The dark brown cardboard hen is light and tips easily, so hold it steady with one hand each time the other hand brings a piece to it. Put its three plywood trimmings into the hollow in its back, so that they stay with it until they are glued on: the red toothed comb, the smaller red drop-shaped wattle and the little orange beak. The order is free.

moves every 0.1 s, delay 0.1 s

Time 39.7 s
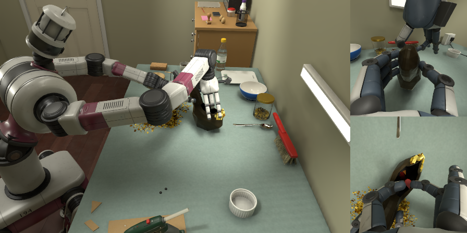C536 R539667497520598500501499400008t500485629i523588641m500511630r477588641e482626434 L521664510589511457456500410040t500531645i523474646m500473647r477473646e395648563

R497509500t500503499m500497499r500504497
Ri500500499r500506496
Ri500502499r500507495
Ri500503498r500507495
hold
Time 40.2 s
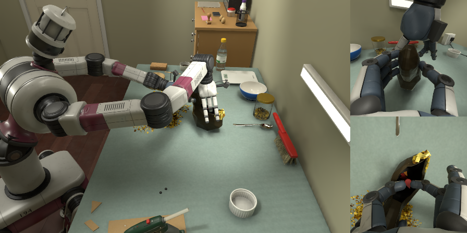C536 R538672498521598499499499400008t500485629i523586641m500511630r477590639e482629434 L521663510589511457456501410040t500531645i523474646m500473647r477473646e395648563

Rt500502499m500497499r500503498
Rt500501500m500499500r500499500
Rt500499500i500499501m500501500r500498501
Rt500497500m500502500
Rt500496500m500504500r500497502
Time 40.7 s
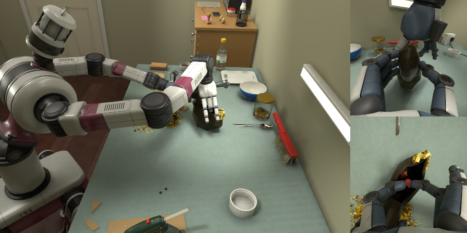C536 R538672498521598499499499400008t500485629i523589640m500511631r477591638e482629433 L521663510589511457456501410040t500531645i523474646m500473647r477473646e395648563

Rt500493500i500505496m500508500r500503498
Ri500510493r500508494
Ri500511492r500510492
Ri500509493r500509493
Ri500506495m500501500
